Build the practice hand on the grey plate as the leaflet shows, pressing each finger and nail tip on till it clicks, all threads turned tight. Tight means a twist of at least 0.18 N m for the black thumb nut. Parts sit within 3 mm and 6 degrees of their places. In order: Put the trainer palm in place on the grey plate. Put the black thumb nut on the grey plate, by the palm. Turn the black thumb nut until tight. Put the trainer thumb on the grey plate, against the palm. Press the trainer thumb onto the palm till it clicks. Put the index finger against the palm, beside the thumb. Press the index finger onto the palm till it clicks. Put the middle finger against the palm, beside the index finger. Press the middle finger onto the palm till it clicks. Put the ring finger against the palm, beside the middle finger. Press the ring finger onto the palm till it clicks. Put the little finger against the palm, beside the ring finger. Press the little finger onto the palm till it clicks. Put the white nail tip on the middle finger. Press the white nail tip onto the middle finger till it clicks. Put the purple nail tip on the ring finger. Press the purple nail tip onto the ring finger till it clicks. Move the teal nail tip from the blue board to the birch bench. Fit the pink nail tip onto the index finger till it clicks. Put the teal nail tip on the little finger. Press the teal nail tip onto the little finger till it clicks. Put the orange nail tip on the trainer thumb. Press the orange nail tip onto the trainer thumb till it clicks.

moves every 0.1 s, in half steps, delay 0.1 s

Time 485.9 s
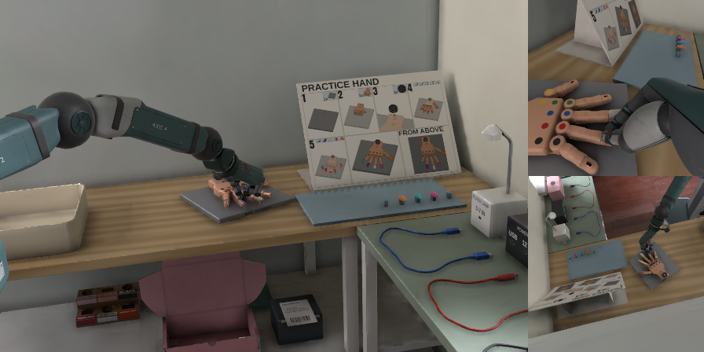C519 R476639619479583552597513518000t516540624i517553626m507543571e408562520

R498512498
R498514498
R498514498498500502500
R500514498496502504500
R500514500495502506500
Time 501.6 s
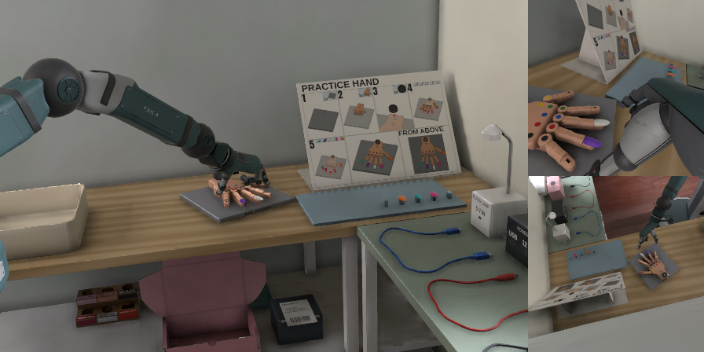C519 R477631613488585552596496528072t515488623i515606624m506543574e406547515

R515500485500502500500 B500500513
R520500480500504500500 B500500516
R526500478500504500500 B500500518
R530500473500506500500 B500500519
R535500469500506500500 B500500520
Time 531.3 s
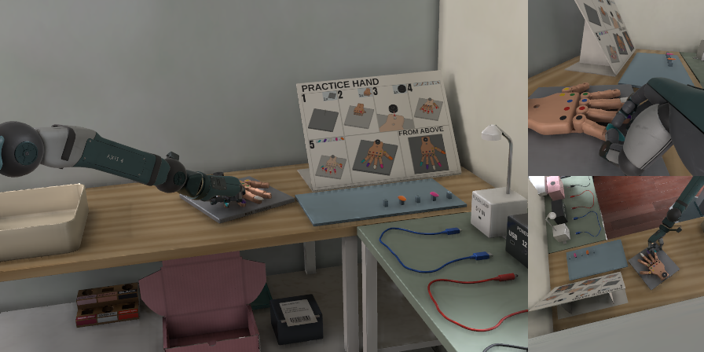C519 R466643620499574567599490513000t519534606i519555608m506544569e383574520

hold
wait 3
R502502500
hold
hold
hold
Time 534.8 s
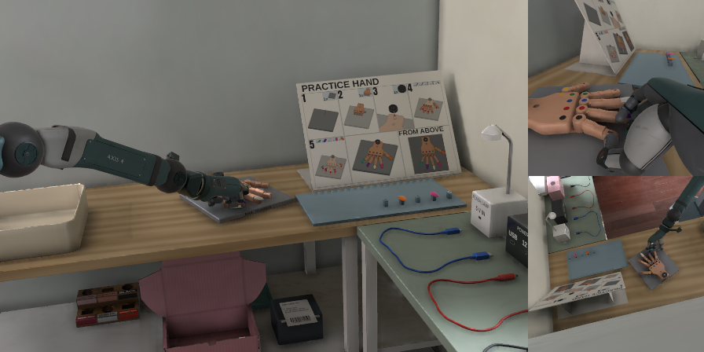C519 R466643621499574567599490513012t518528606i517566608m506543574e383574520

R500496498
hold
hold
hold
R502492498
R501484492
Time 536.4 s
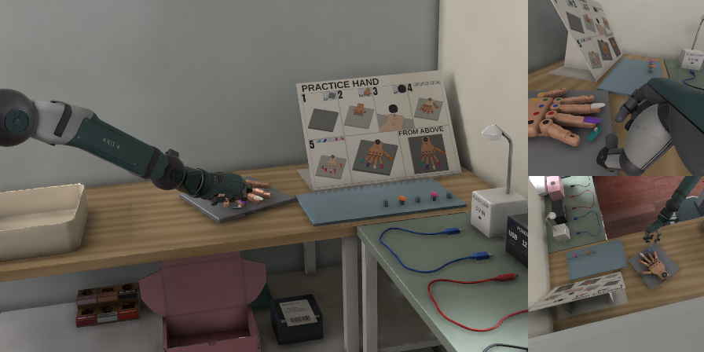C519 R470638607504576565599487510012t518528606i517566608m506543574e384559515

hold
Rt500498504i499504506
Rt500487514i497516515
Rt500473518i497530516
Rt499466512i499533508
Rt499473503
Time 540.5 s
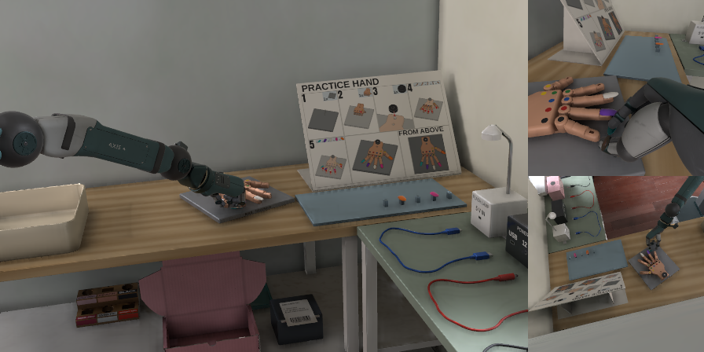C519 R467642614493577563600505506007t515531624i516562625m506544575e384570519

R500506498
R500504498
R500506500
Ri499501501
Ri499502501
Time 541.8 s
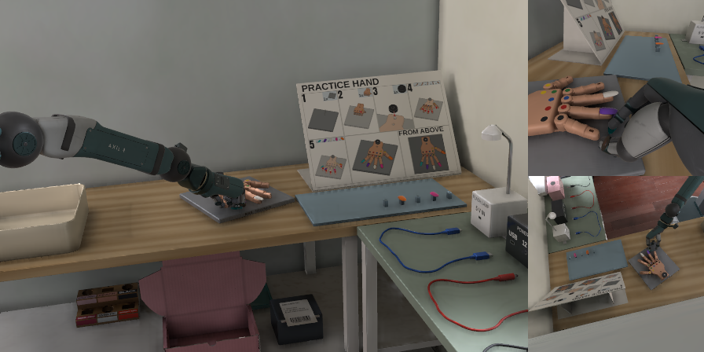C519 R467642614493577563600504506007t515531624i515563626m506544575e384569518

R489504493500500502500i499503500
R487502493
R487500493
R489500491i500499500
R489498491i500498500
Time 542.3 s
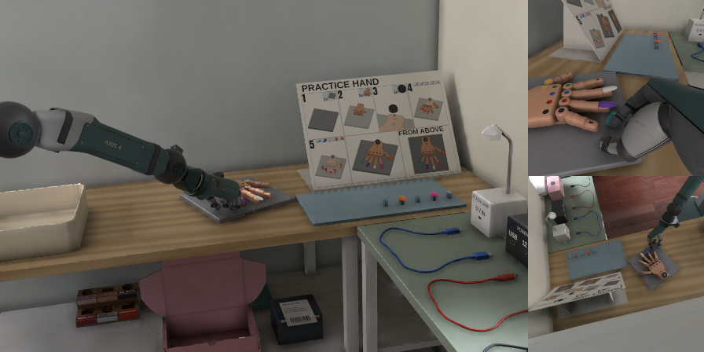C519 R464642612492577563600505506009t515531624i515565626m506544575e383564518

R491500493
R494498495i500498500
R498496496
R500492498
R502488498
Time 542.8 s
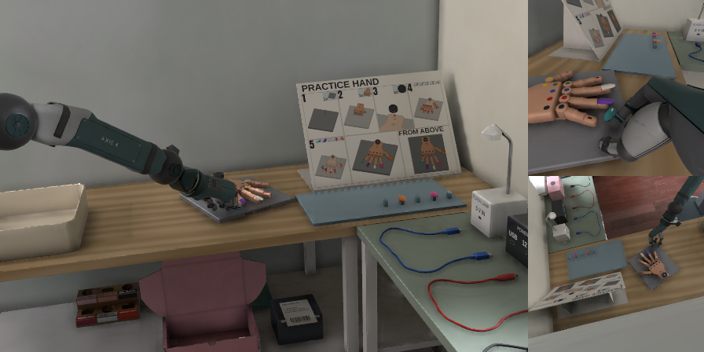C519 R463642610492577563600505506007t515531624i515562626m506544575e383561518

R503484494
R509484489498500500500
R513488487498500498500
R513494487
R511498489
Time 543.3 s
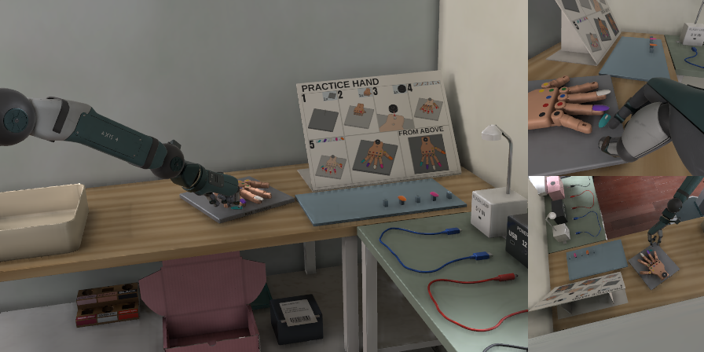C519 R465639608493578562600504505007t515531624i515562626m506544575e383558516

R507500491500502500500
hold
R502500498
hold
R500498500498498498500i500498499
R500496502493492493500t500503500i501495499m500500498
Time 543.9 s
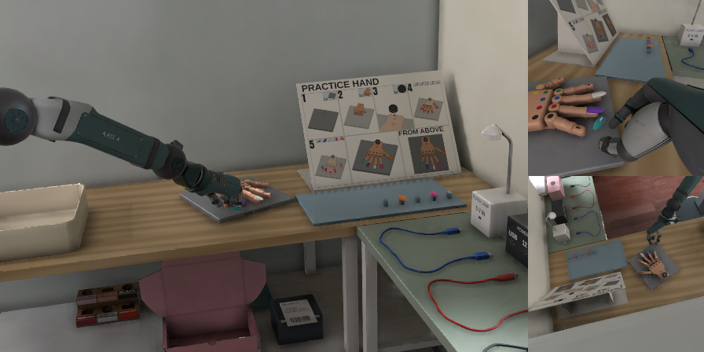C519 R466639607494578562600504505007t515531624i515562626m506544575e384558516

R498494504487482485500t500502500i500499500m500500499
R499492506480474478500t500502499i500497499m500500499
R499490506477468472500t500499500i500501500m500500501
R499488508475466468500t500500501
R497488508475466468500
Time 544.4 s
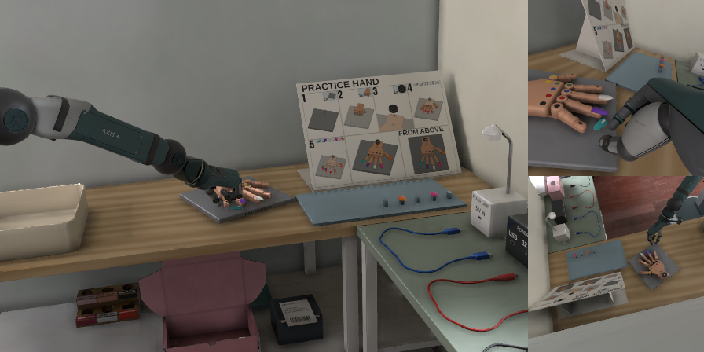C519 R466637608499588547595487528004t515532624i516559625m506543574e383558516

R497490508475466468500t500501500
R497490508473466468500
R495490508473466468500
R495492508475468468500
R497494508475468468500
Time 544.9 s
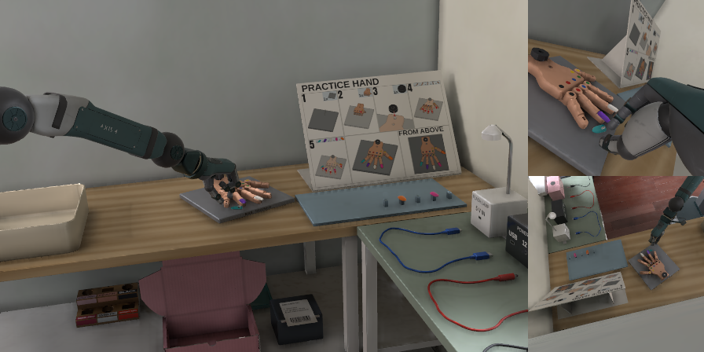C519 R466635609514595527576472559004t516533624i516560625m506544574e382558517

R499496508475468466500
R499498508475468466500
R497502506475468464500
R497504506475468464500
R499506508475470464500
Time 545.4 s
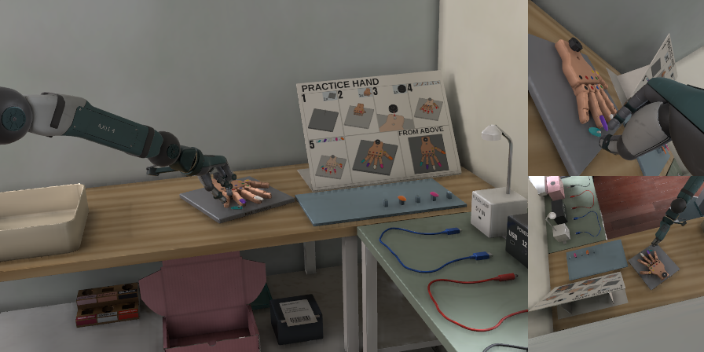C519 R466634610538592513546469583004t516533624i516560625m506544574e381558519

R499506508477470464500
R499506506477472464500
R499506506475472464500
R501506506475472462500
R501508506475472462500
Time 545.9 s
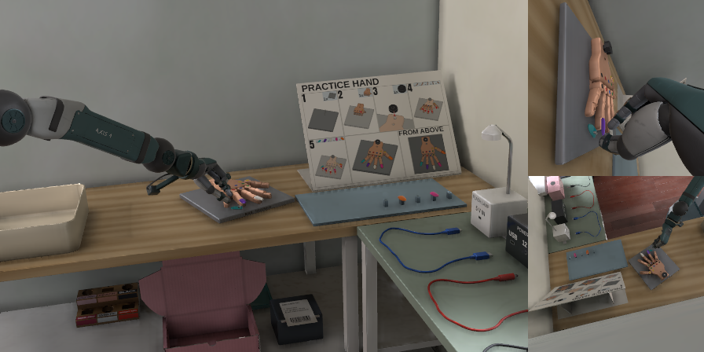C519 R467636612563577508513480597004t516533624i516560625m506544574e380560520

R500508504475474462500
R505514506477476464500
R510520505481480470500
R512522505486488481500
R512516503493494491500
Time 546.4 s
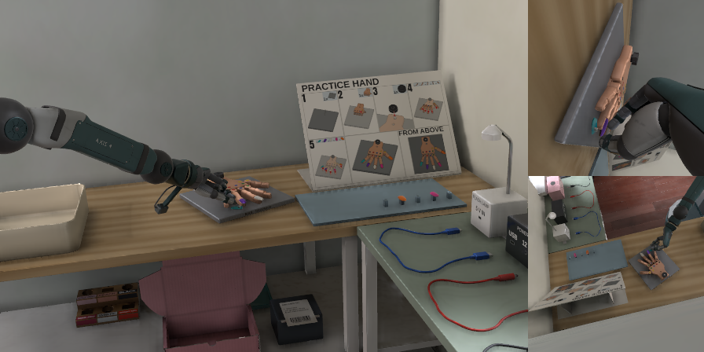C519 R469639613581558508492497600004t516533624i516560625m506544574e380565522

R508510501
hold
hold
hold
R502504500502500500500
R504508502
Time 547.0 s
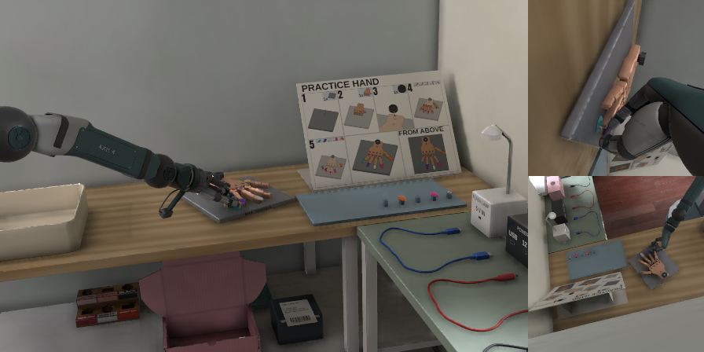C519 R471640614581557508491498600004t516533624i516560625m506544574e380568522

R506510501
R504510502500500500500
R502508500
R502508500
hold
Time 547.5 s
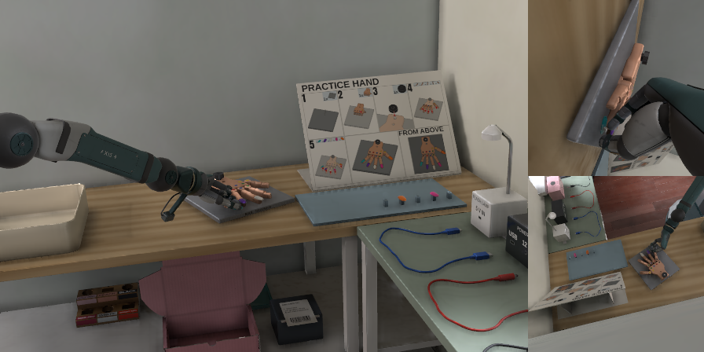C519 R471642614582557508491498600003t516533624i516559625m506544574e381571522

R500502500i499502501
hold
hold
hold
R500502498
Ri499503500
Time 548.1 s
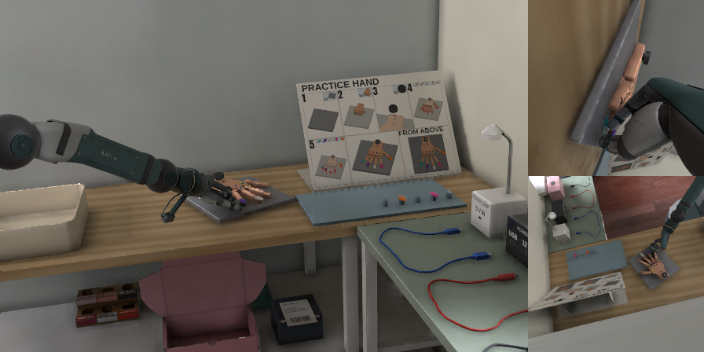C519 R471643614582557508491498600003t516533624i516559625m506544574e381571522

R500502496
R500502496
hold
R500502496
hold
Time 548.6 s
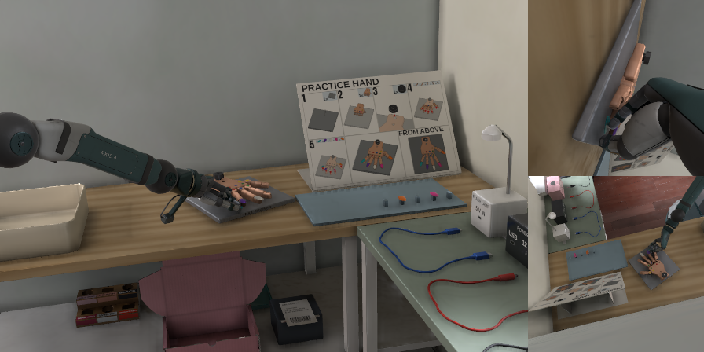C519 R471643613582557508491498600005t516533624i515562625m506544574e381570522

Ri500499500
hold
Ri500498500
Rt499504500i500499500
R502500502
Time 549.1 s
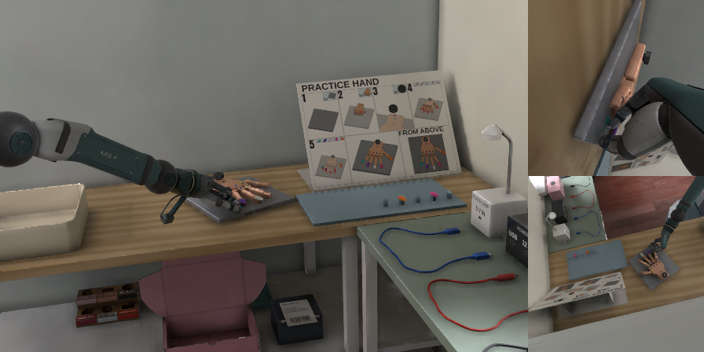C519 R471643613582557508491498600005t516533624i515563626m506544574e381570522

Rt500504500
R500500504t500504500
hold
R500502504t500503500
R500502504t500504500
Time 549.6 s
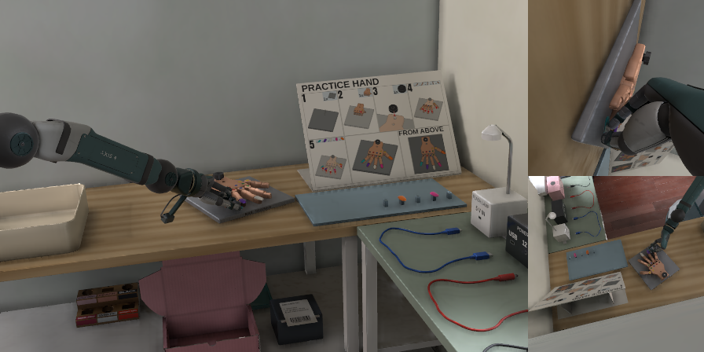C519 R471643613582557508491498600000t515539624i515561625m506544574e381571522

Ri500501500
R500500504t500501499i500497499m500500499
R500500504t500501499m500500497
Rt500501499i500496499
R500502502i500497500m500500497
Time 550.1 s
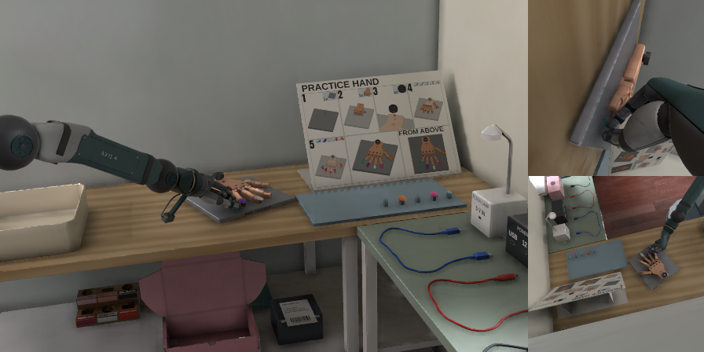C519 R471643614582557509491498600000t515542623i516558625m506544572e380572522

Rm500500497
Rm500500497
hold
Rt500502500
hold
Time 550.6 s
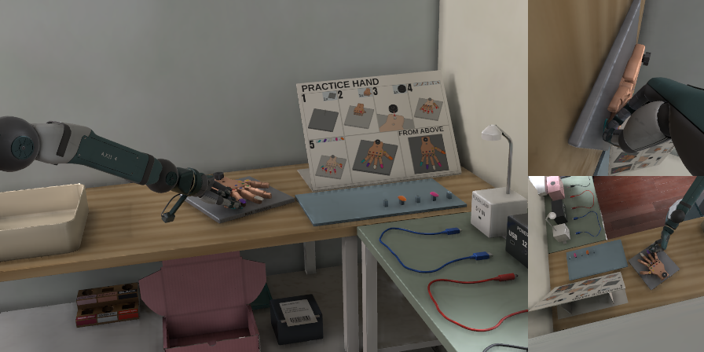C519 R471643615582557509491498600000t515542623i516557625m507544569e380572522

hold
Rt501503499
Ri500498499
hold
R500500500
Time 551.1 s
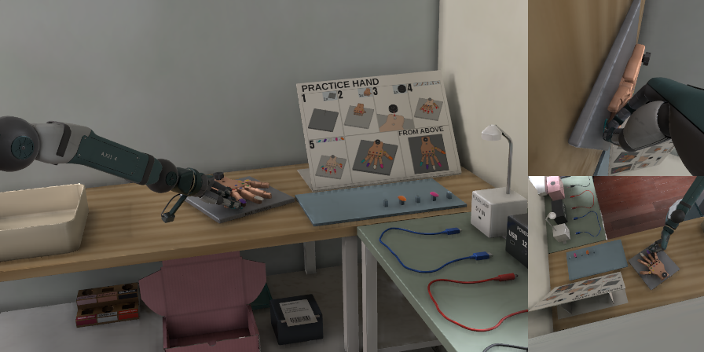C519 R471643615582557509491498600000t515543623i516557625m507544569e380572522

hold
R500498500
R498496498
R496494498
R492492497
R490490495t500501500
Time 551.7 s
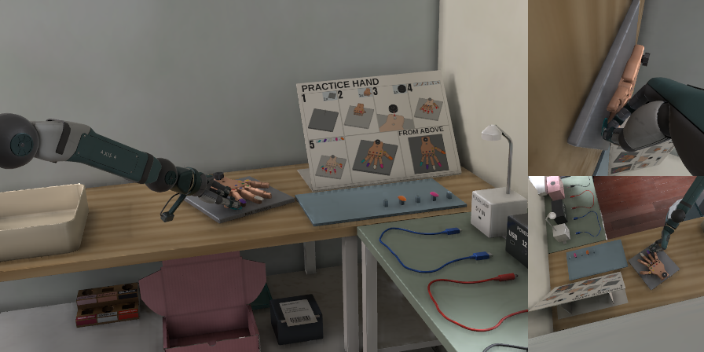C519 R470642614581557509491498600000t516545623i516555624m507544569e380570522

R489486493500500500500
R490486495i500499500
R494488497t500499501i500499501m500500506
R498496498
Ri500497501
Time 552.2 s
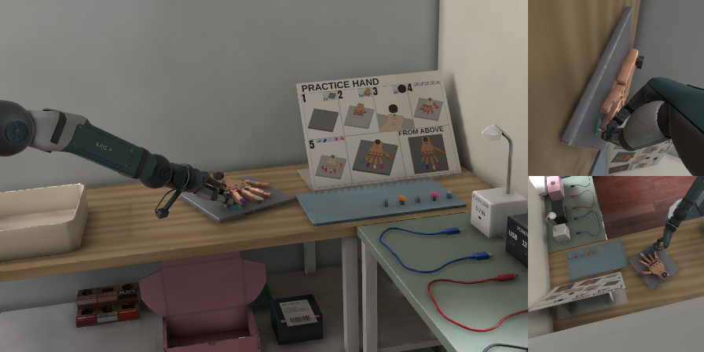C519 R468640613581557509491498600000t515542624i516556625m507543573e379565522

R500500500500500500500t500501500i501495500
R498494498t500502499i500497499
R494488499t500506498i501495498m500500498
R490484497m500500497
R488486497m500500497
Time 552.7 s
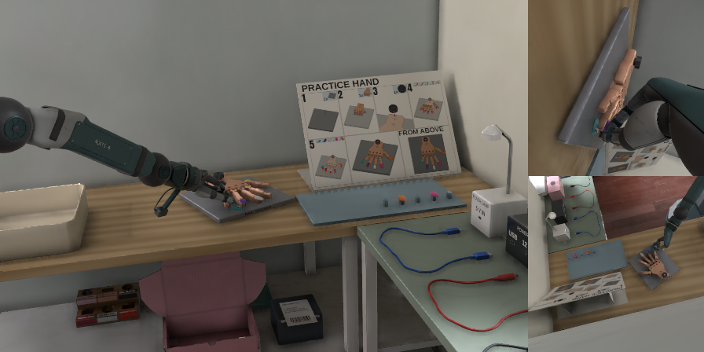C519 R467638613581557509490498599000t515543624i516554626m507544573e379562522

R492488497m500500497
R496496498500500502500m500500497
hold
Rt501504499
Rm500500499
Rt500501499i500501500
Rt500486502i499517503m500500501
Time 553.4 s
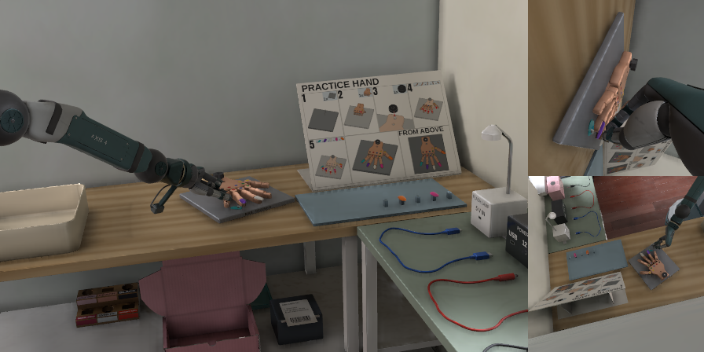C519 R466637613581558509490497599000t515543624i516554626m507544568e378560521

Rt499469503i498535502m500500503
Rt500451500i498538500m500500505
Rt501459497i500534495m500499504
Rt501473495i501521495m500500503
hold
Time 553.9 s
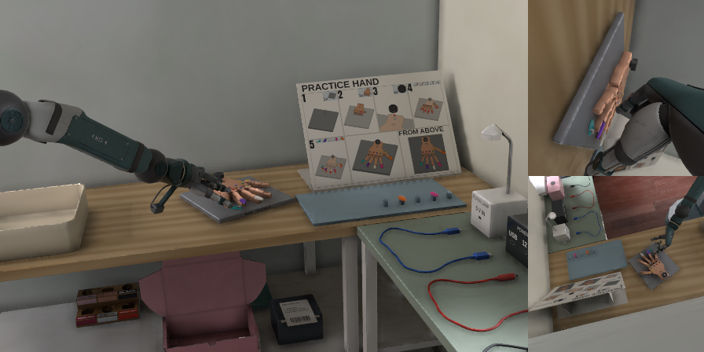C519 R466637613581558509490497599065t515492624i515602625m507543574e378560521

Rt500495499i500504499
hold
hold
R502500500501498492500t500504501i500497501
R504502500501496486500t500516501i500488502
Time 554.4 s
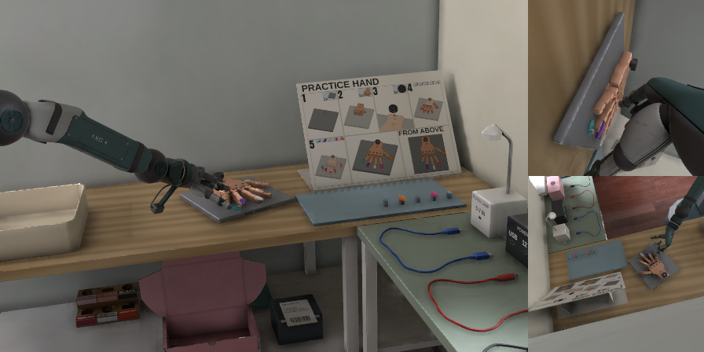C519 R466636613582557510490497599071t515488623i515605624m507544574e378560521

R504504502t500516500
R506504501500498496500t500513496i500487497
R506502501t500510490i500489491
R506504501t500512484i500487483
R504502502500500500500t501510486i501489485
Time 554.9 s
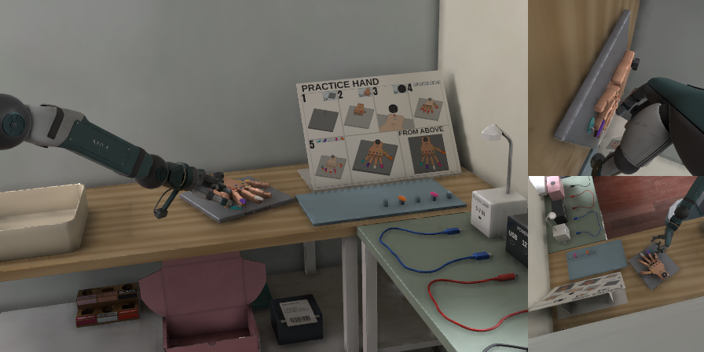C519 R468637613584553511488498599037t516511615i515582616m507544574e379562522

R504502502t501512491i501490491
R506502501t501510497i502490498
R506502501t501512499i502488500
R506502501i502488500
R504504502i500495500
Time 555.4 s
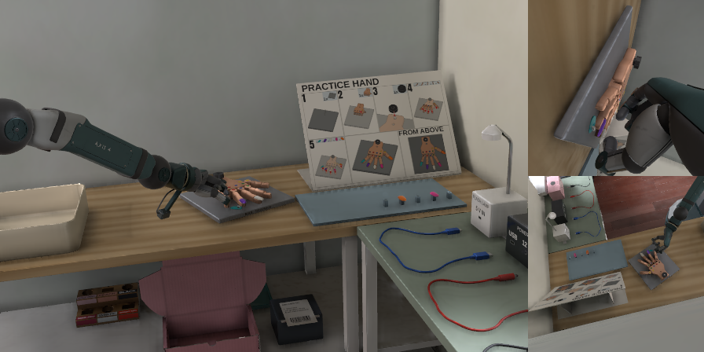C519 R469638614584552511488498599012t517528606i518565608m507544574e379564522

R504504502500500500500t500503500i500496500
R504502504t500497500
R506502501t499495500i500496499m500500498
R506502501t500502500i500499500m499500500
R506502501t500504500
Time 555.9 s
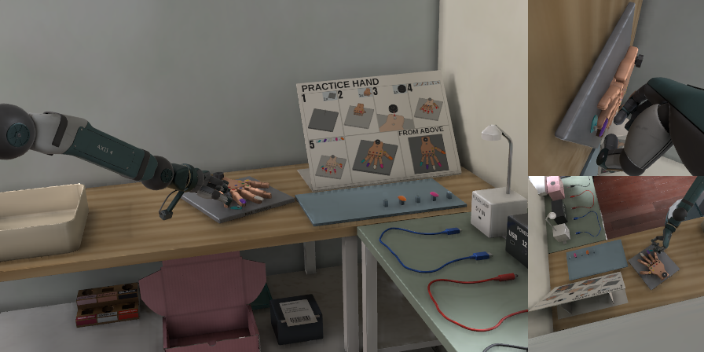C519 R471639614584552511489498599010t517527606i518560607m506544573e380567522

R504502504m500500501
R504504502t501500500
R504502502500500498500t500500499i500498499m500500499
R504502502t500502500i500501500m500500501
R504502502t500501499i500499499m500500499
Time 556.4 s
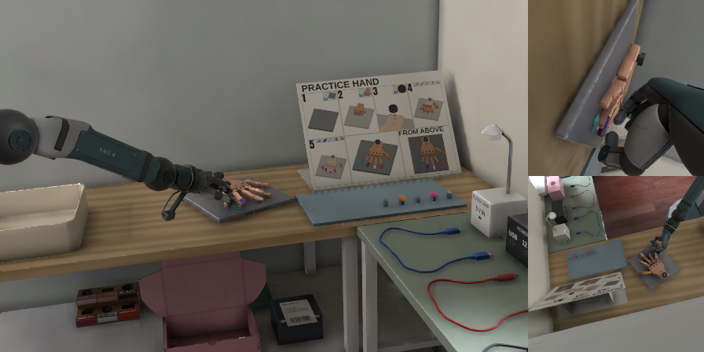C519 R472639615585552511489498599005t518531606i518560607m506544574e380569522

R506504501t500501500m500500498
R506504501i500500501m500500501
R506510503t500501501i500501501m500500501
R508514503
R506518501
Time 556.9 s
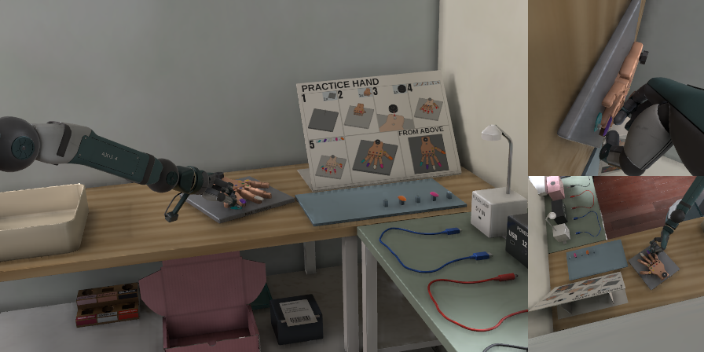C519 R473642616585552510489499599004t517533606i518561608m506543574e381574522

R504512500
R502510500
R502508500500500500500
R500506500
R500504500
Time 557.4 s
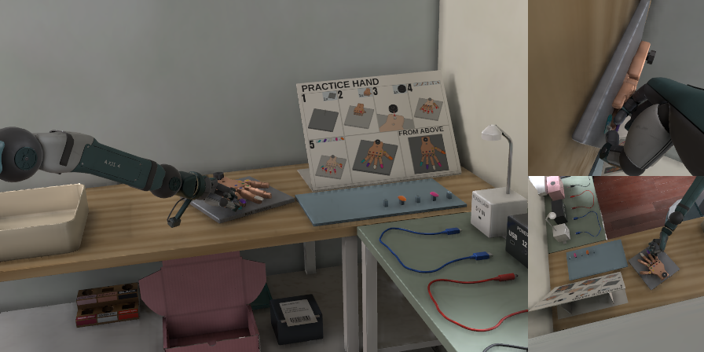C519 R474644616585552510489499599004t517533607i518561608m506543574e381577522

hold
hold
hold
R500502500500500502500
R500500498502502504500
R502502498504504504500
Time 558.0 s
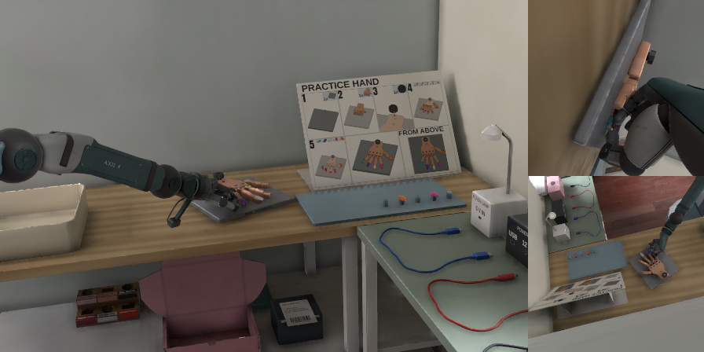C519 R474644616584553510490497599004t517533607i518561608m506543574e381577522

R502502498504504504500
Ri500500499
hold
hold
R502500500t500505500i500496501
hold
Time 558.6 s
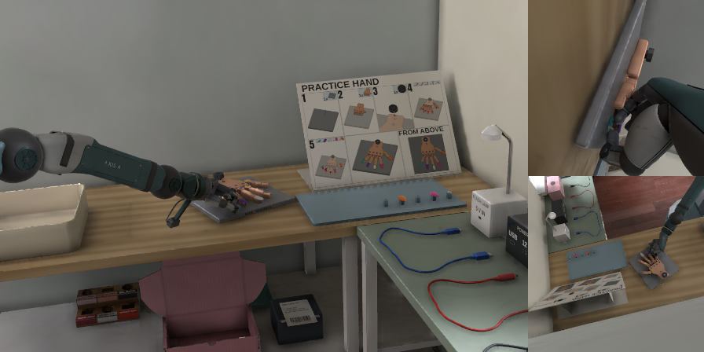C519 R474645616583554510491495600003t518534607i518560607m506543574e381578522

R502500500i500495501
Ri501494500
Ri501494499
Rt500497499i500498498
Rt501500498i501498498m500500499
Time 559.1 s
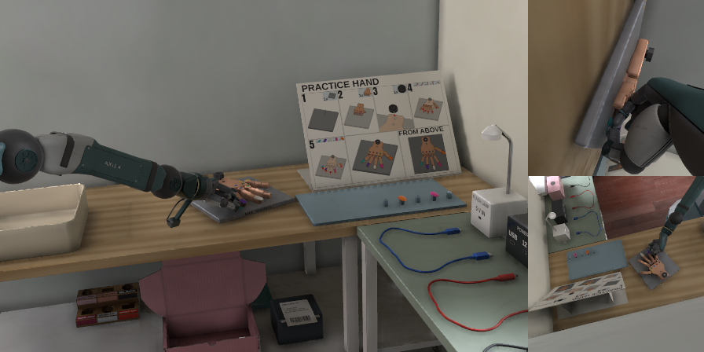C519 R474645616583554510491495600000t517536607i519555609m506543574e381578522

Ri500499498m500500497
Rt500502499i500497499
Rm500500497
Rm500500497
Rm500500497
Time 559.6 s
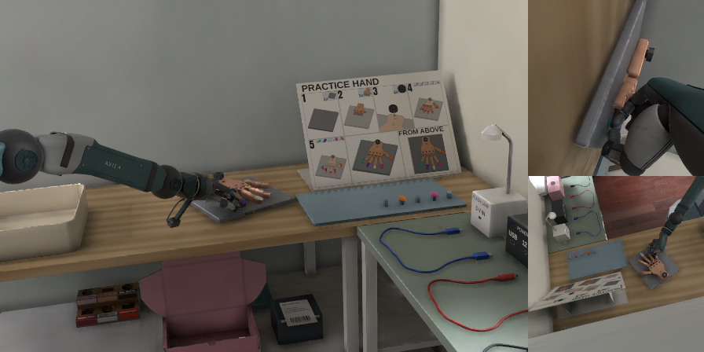C519 R474645616583554510491495600000t517536606i519554608m507544570e381578522

hold
Rt500502500i500499500m500500498
hold
hold
Ri500499500m500500501
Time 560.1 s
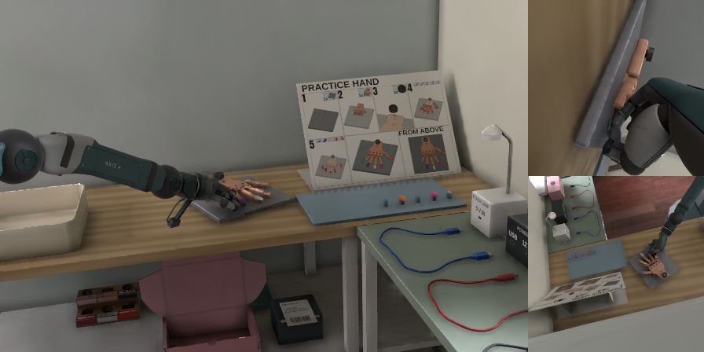C519 R474645616583554510491495600000t517538606i519552607m507544567e381578522

hold
R500498500t501501500
Ri501498499
R498496500i500498499
R496494498t500502499
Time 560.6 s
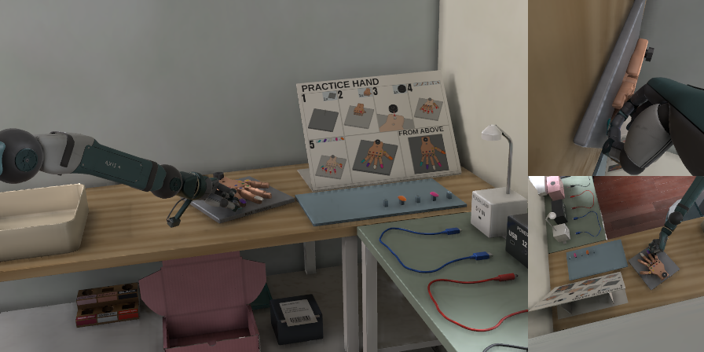C519 R474644616583554510491495600000t518538606i519551607m507544568e381577522

R494494499500500502500
R496496498
R496498498
hold
hold
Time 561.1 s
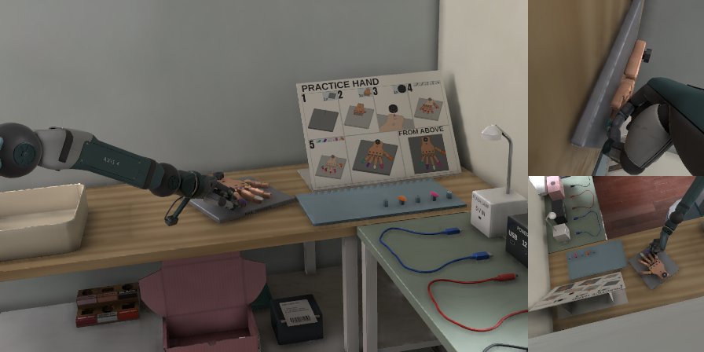C519 R473643615583555510491495600000t517538606i519551607m507544568e381575522

hold
hold
R498498498
R496498496
R494498497
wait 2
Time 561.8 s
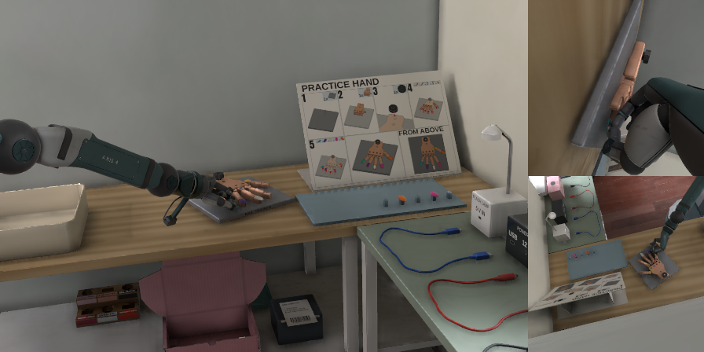C519 R472643615583555510491495600000t517538606i519551607m507544568e381573522

hold
R500490500
R498480500
R496464498
R492452497502500502500
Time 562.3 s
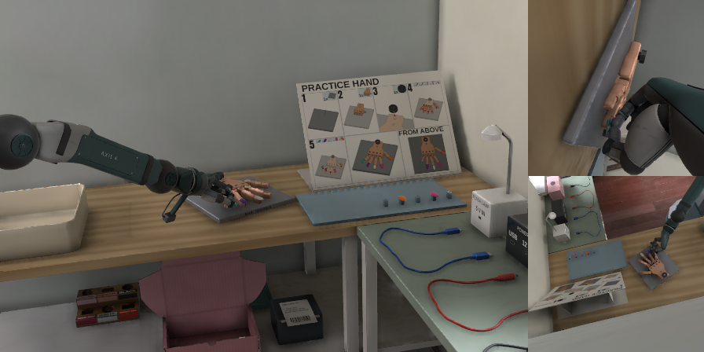C519 R472640615583555510491495599000t517538606i519551607m507544568e380569522

R483440493507504507500
R473440488511506513500
R464458481518510521500
R460478477522514526500
R456490474525516530500
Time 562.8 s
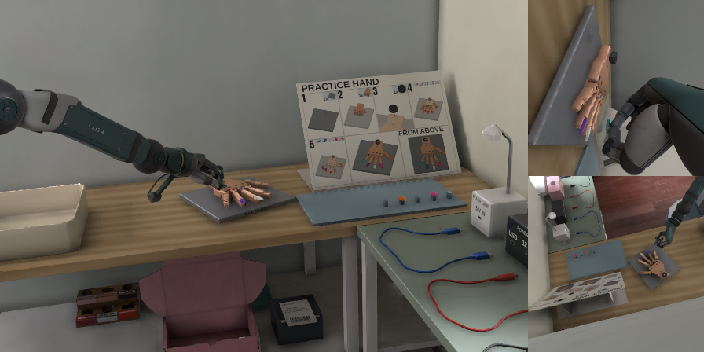C519 R464628611576564512500482598000t517538606i519551607m507544568e377552519

R451492472527516530500m500500499
R451490472527518532500t501503499i501497499
R452492474527518532500m500501498
R452492474527516532500t501504498i501496498m500501498
R451492472527516530500i500497498m500501498
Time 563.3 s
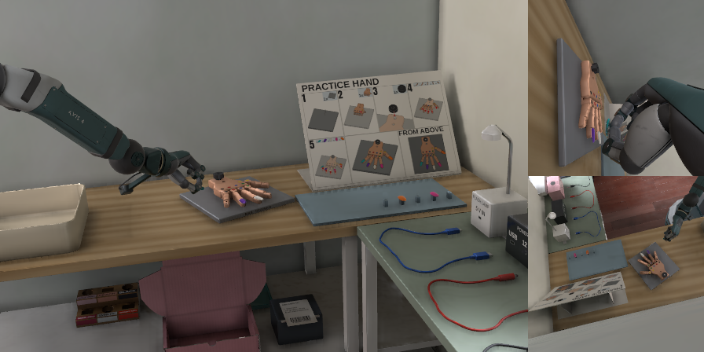C519 R451627605558579519522462590000t518538606i520551608m507544566e372539516

R451490472527516532500m500500498
R451492472527516532500i500496498m500500498
R452492474527516532500t501505498
R452492474527516532500m500500499
R452492474527516532500m500500499
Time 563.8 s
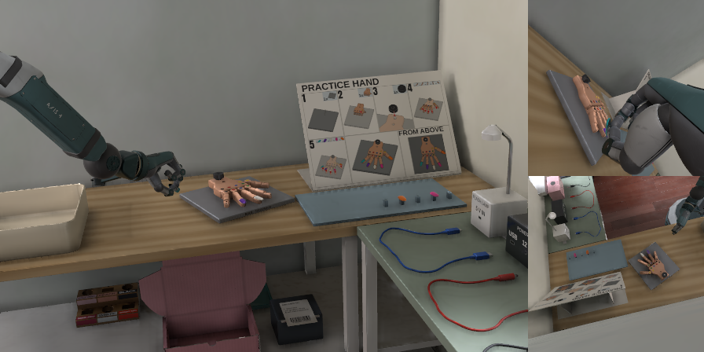C519 R437625598539586532546451574000t518538607i519551608m507545564e368529511

R451494472525516532500
R451494472525516532500t500505497i501496497
R452494474527516532500t500504498i501496498
R450494474527516532500t500505497
R450496474527516534500i501496497
